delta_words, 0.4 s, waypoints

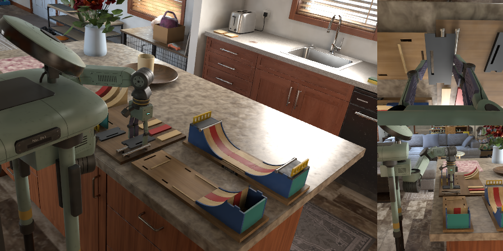R -117 748 1313, -1 100 1, -72 -1 69, 58. Base. Camera 837, 5 46 89, 99 -10 0

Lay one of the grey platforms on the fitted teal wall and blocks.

R right 112 up 19 near 102 tipright 1 close 9 B500500500
